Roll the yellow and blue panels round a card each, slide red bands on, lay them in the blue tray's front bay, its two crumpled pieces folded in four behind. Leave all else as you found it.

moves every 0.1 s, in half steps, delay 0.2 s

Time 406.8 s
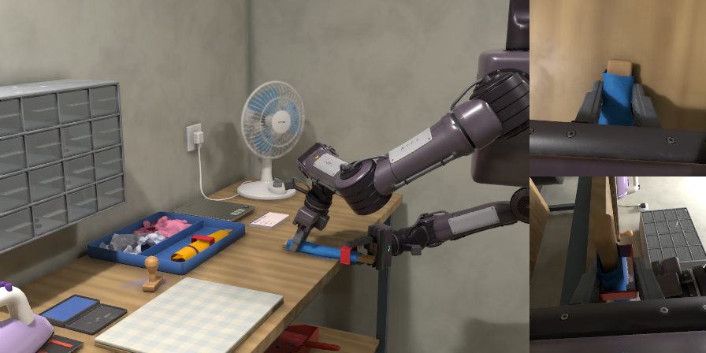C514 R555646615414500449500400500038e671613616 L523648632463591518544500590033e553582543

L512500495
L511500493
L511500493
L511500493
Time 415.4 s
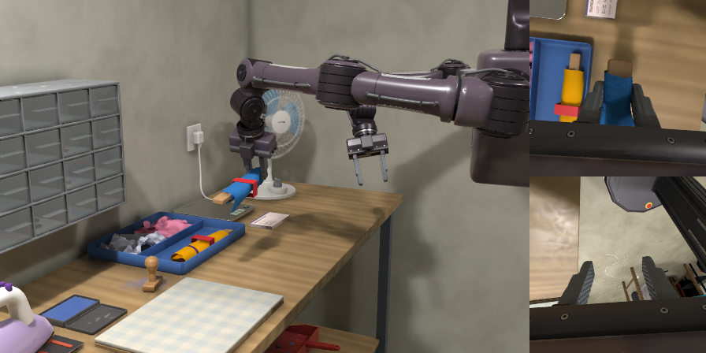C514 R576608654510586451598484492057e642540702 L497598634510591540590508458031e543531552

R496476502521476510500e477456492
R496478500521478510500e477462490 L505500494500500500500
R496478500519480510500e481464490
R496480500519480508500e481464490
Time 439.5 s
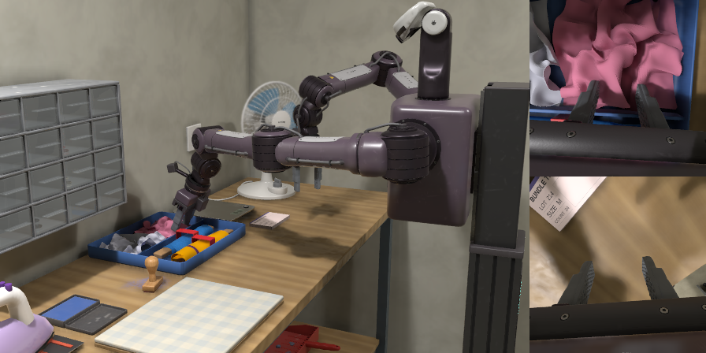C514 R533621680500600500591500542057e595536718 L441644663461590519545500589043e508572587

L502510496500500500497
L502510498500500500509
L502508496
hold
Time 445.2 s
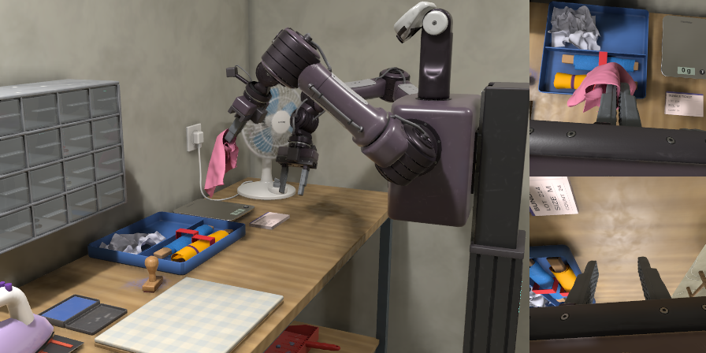C514 R520620667480589459590501457046e603549725 L482575638453585524545500589003e519517548

L504500496500500498500
hold
hold
R502498496
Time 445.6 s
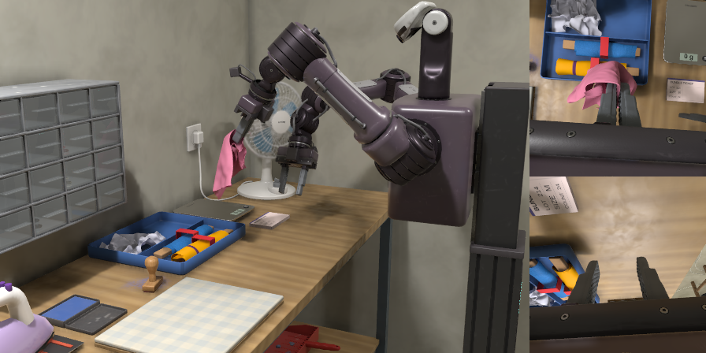C514 R519620667479588458590500455044e603550725 L484576637455587522545500589003e520516547

hold
hold
hold
hold
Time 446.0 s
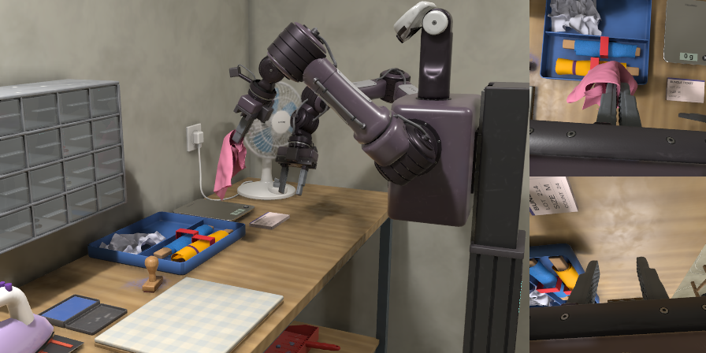C514 R519620667479588458590500456044e603549725 L484576637455587522545500589003e520516547

hold
hold
hold
hold
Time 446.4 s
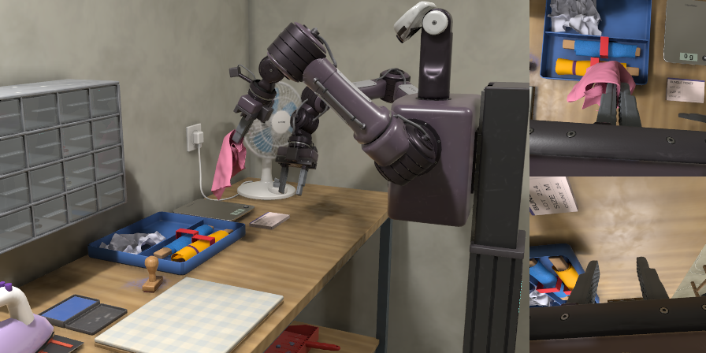C514 R519620667479588458590500456044e603549725 L484576637455587522545500589003e520516547

hold
L502508498498500498500
L504520498498500496500e503496508
L504536498497500492500e509490509
L506548496495500490500e509492511
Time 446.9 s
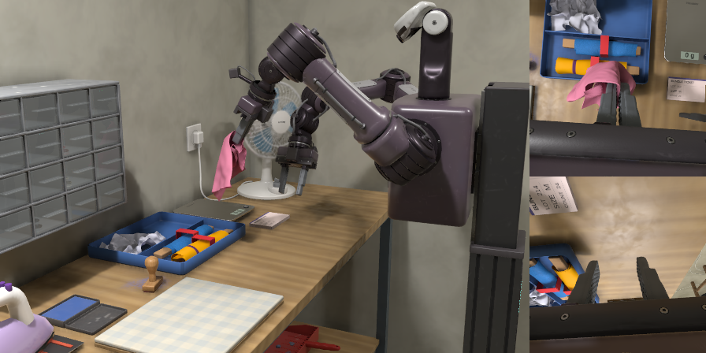C514 R519620667479588458590500456044e603549725 L484578637457588521545500589003e520515548

L507556493495500488500e497504514
L507554493495500488500
L506542496495500490500
L504526496
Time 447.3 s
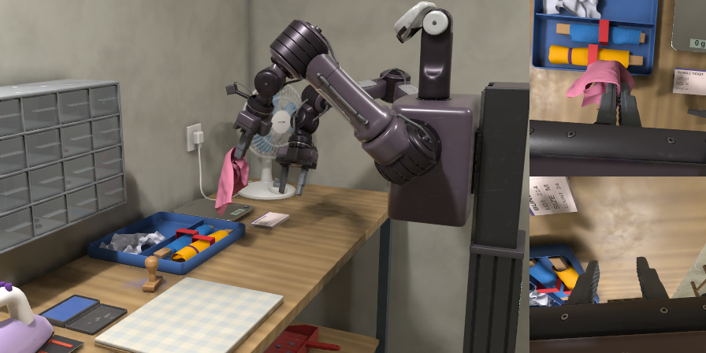C514 R520620667479588458590500456044e603550725 L486589636464592518545500589003e520516550

L502510496
L502502496500500500500
hold
L502498498
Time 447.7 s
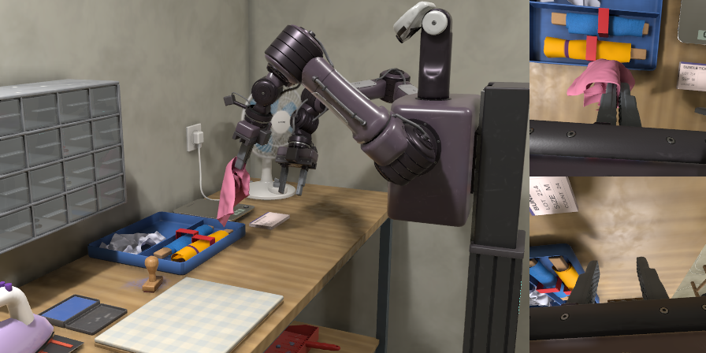C514 R519620667479588458590500456044e603550725 L486593636466593517545500590003e518517551

hold
hold
hold
hold
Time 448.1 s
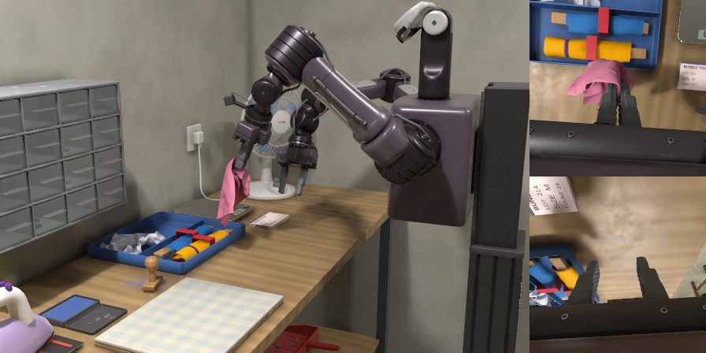C514 R519620667479588458590500456044e603550725 L486593636466593517545500590003e518517551

hold
hold
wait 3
L506506496500500498500
L511518491498500496500
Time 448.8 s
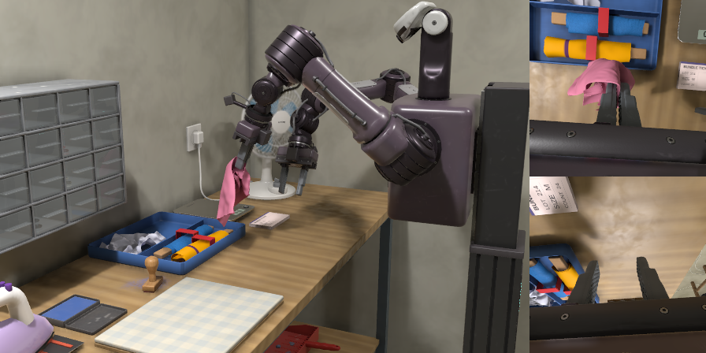C514 R519620667479588458590500456044e603550725 L486593636466593517545500590003e518517551

L519532488498500494500
L527542484497500492500
L531546481495500492500
L533546481495500492500
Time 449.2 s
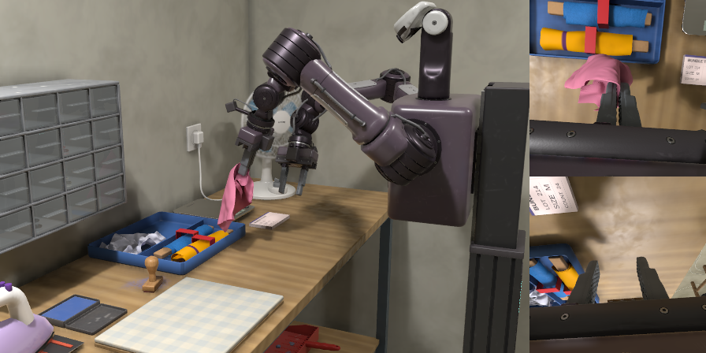C514 R519620667479588458590500456044e603550725 L490600634470594515545500590003e516519551

L537544481497500492500
L539540481498500494500
L538540479498500494500e492510501
L536542479498500494500
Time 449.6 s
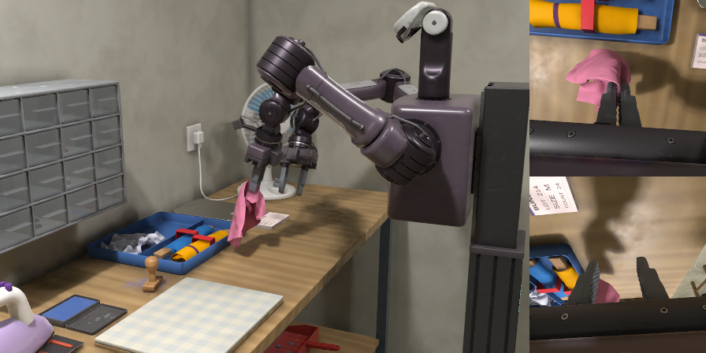C514 R519620667479588458590500456044e603550725 L497610630475596512545500589003e514523550

L536542479498500494500
L538542479498500494500
L539540481498500494500
L537540481498500494500
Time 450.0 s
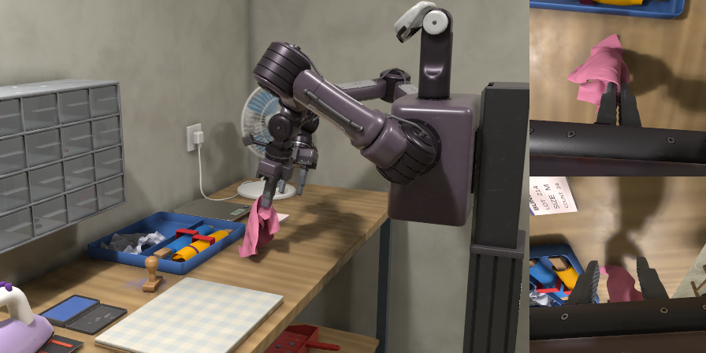C514 R519620667479588458590500456044e603549725 L505619626479597510545500590003e512525550

L536540479498500494500
L538540479498500494500
L540536479498500494500e493512509
L542534478498500494500
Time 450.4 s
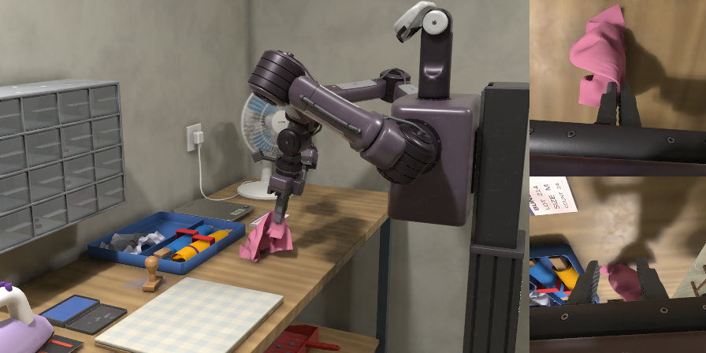C514 R519620667479588458590500456044e603549725 L513628622484598508545500590003e509529551

L542534476498500496500
L542532476498500496500
L544532476498500496500
L544532476498500496500
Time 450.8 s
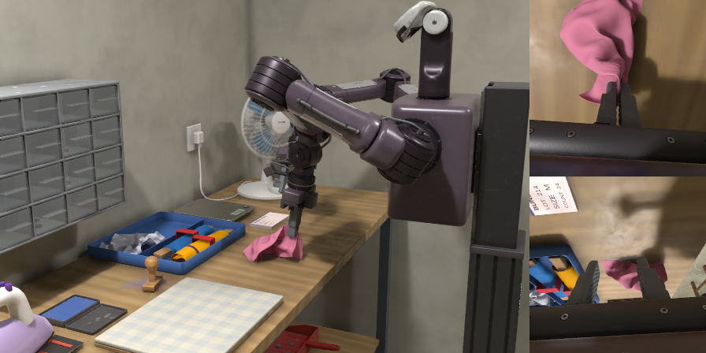C514 R519620667479588458590500456044e603549725 L522636618487599506545500590003e508532553

L542532476
L540530479500500496500
L533524483
L521514488500500498500e501504510
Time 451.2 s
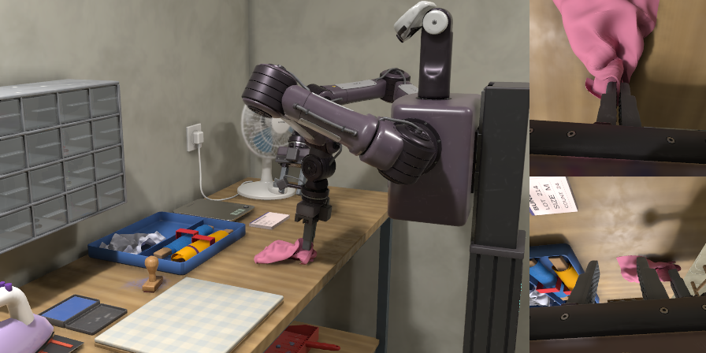C514 R519620667479588458590500456044e603549725 L531643613490599505545500590003e506536556

L511506493
hold
hold
hold
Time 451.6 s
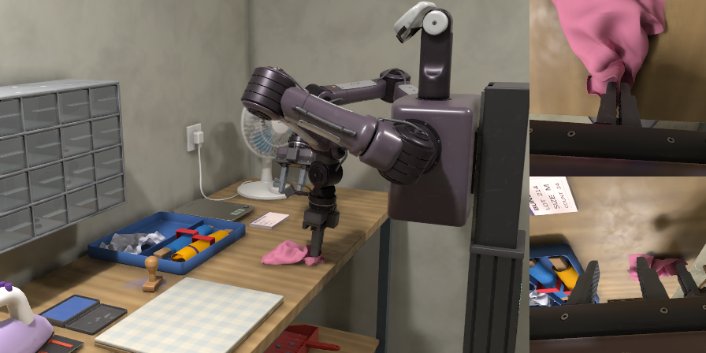C514 R519620667479588458590500456044e603550725 L534645612490599505545500590003e506536557

L500500498500500500530
hold
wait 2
L502498498
hold
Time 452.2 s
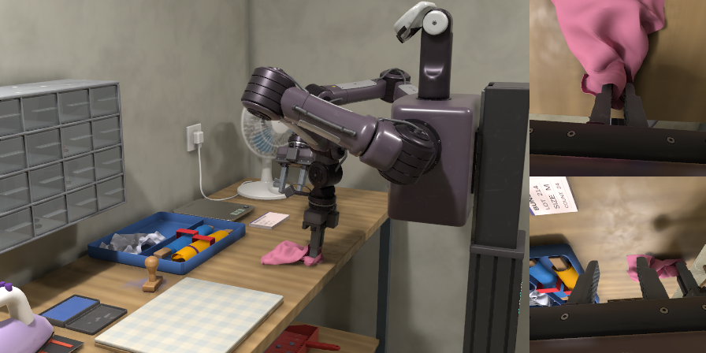C514 R519620667479588458590500456044e603550725 L534645612491599505545500590027e506537557

hold
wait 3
L502492498
L502482496500500502504
L501466494502500506500
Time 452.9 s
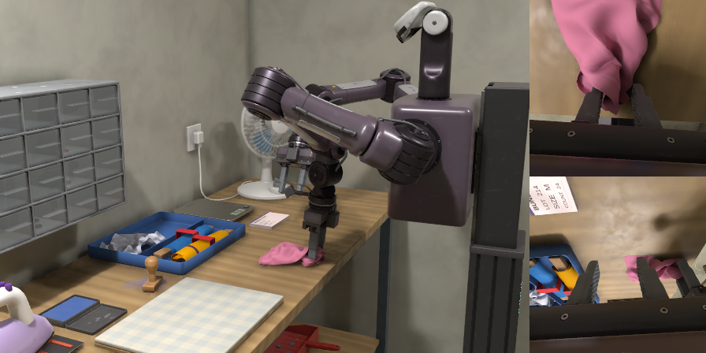C514 R519620667479588458590500456044e603550725 L534645612491599505545500590033e506536557

L499454494505500510511
L492452495507500511500
L477458492507500513522
L459466491507500515500
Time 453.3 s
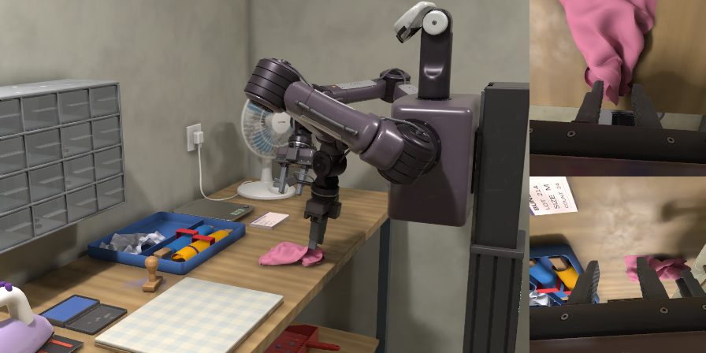C514 R520620667479588458590500456044e603550725 L533636611484598508545500590044e509531553

L447472492507500517510
L445478493507500517500
L451480494509500515503e509492465
L465484495507500511500e506494473
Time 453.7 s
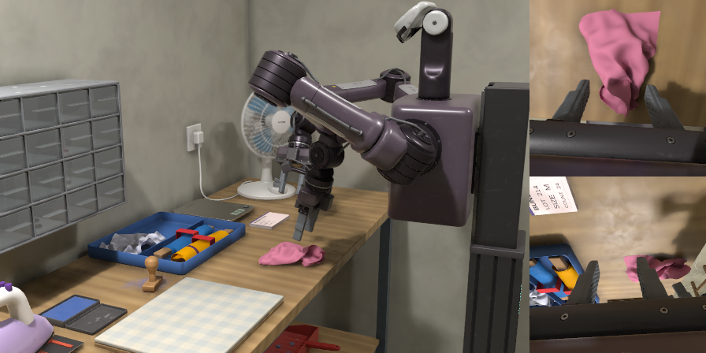C514 R519620667479588458590500456044e603550725 L523630610472595514545500589065e510528544

L480490496503500508500
L490496497
hold
hold
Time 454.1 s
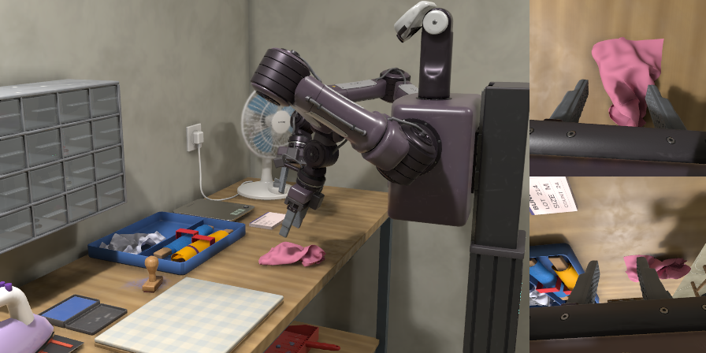C514 R519620667479588458590500456044e603549725 L517628609467593516545500589068e511527541

hold
R502500496 L502498496502496500500
R501500494502500500500 L499496490504492498497
R499502492 L494494482504486496500
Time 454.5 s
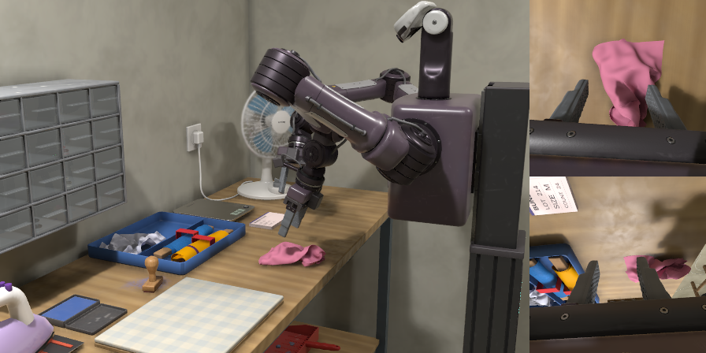C514 R519620667479588458590500456044e603549725 L517627609467593516544500590068e511527540

R499504488504500498497 L490492477503480492500
R499506484506500498497 L490490471505474490500
R496506480506498498500 L487490465505470490500
R496508476508498497500 L487490465505468490494
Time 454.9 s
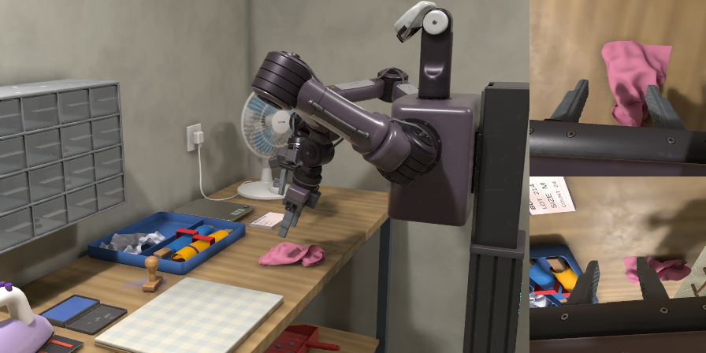C514 R519621664480590460590500456044e600549724 L515626604470594515530495595065e512529532

R496510472510498497497 L487488467507468487500
R495512468510498497500 L487488465507468487496
R495514466510498495500e454484476 L489490467505468490500e514512457
R495516466512498495500 L492492473505470488500e513510467
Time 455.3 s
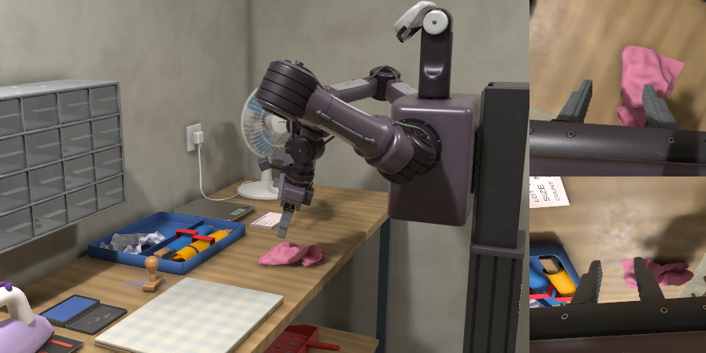C514 R518624659483593466590501457038e593547721 L512624597475596513505488599055e515533520

R493514466512498495496 L494494480505470486500
R493514466510498495500 L496496482507470483500
R495516466510498497500 L497498484507472483500
R495518466512498497500 L499496486505472484500
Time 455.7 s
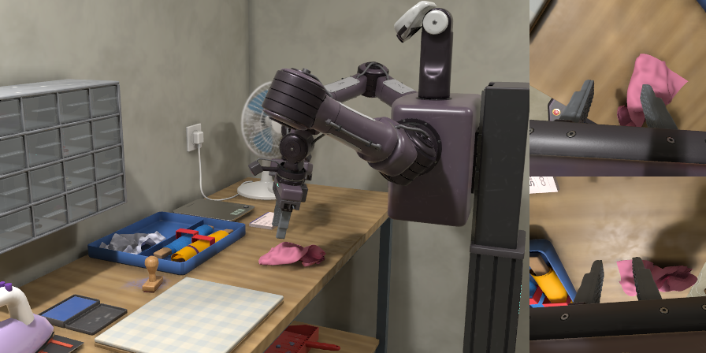C514 R516627651487596473591501459034e582544715 L510623592483598512481485597055e517536513

R495518468512496495500 L499496486505470484500
R495520470512498495500 L497496486507470483500
R493522470512498495500 L497496486507472483500
R493522470512498495500 L499496486507472483500
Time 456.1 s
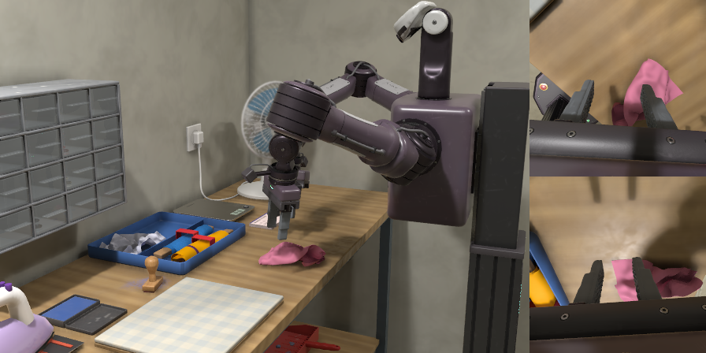C514 R514632644491598482592501461034e572543707 L509622589493599514458484589055e519540507

R496522472510498495500 L499496488507472483500
R496522472510498495500 L499496488507472483500
R496522474512498495500 L499496488505470484500
R496520474510498495500 L497496488505470484500e512510481
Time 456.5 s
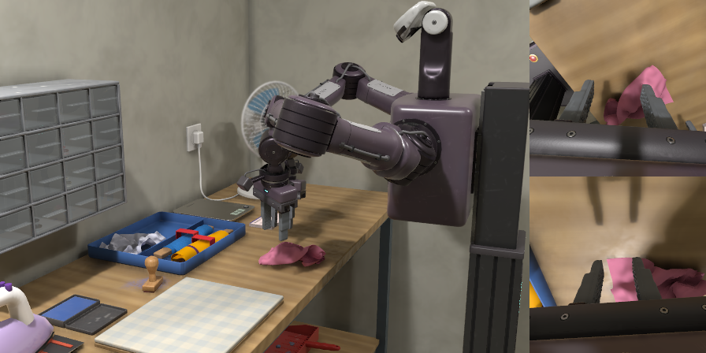C514 R513637638495599490593500462034e562543698 L508621586502598519438487577055e522545501

R496518478508500497500 L497496488507472483500
R498514482508500497500 L499494490507472483500
R499512484506498498500 L499496490505472484500
R499510488504498498500 L497496490505474486500
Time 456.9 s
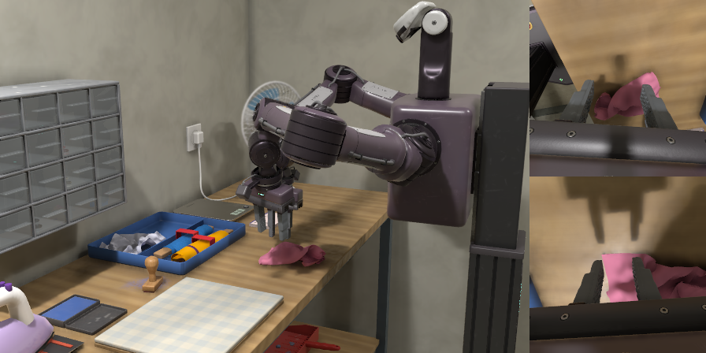C514 R511641632499600497593500463034e556545689 L507621583510596524421493561055e525549496

R499508492504500500500 L497496492505478488500
R502504496 L499496494503484492500
R502502498502500500500 L502496496501490494500
hold
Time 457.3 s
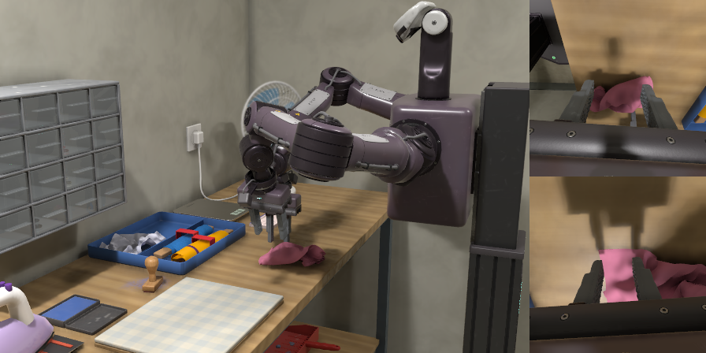C514 R511643630500600500593500463034e554546685 L506620581515594530411499546055e528553493

hold
hold
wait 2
R504498504e500494496 L504498504
hold
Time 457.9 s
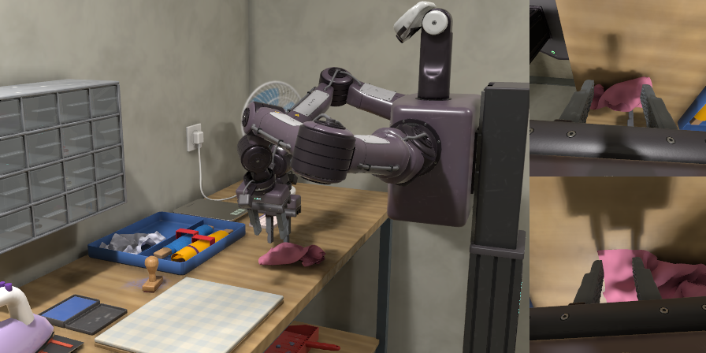C514 R511643630500600500593500463034e553546684 L506620581516594530411500545055e528553493

hold
hold
hold
R502504500
R502508500
